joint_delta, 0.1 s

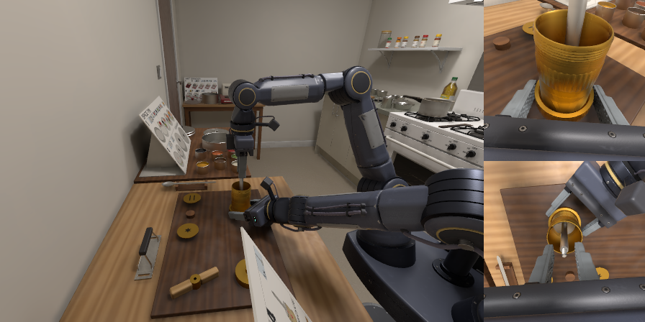R joints 9 17 1 73 -20 87 7, 467 -370 1005, 0 0 -100, 24 97 0, 27. L joints -38 67 19 81 21 -14 128, 465 -366 868, 42 -80 -43, -88 -47 0, 73. Torso joints 396. Base. Camera 695 185 1323, -34 -84 -43, -93 37 2

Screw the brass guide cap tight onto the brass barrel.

R487501508452497552477503 L500500499500500500500490 B500500500
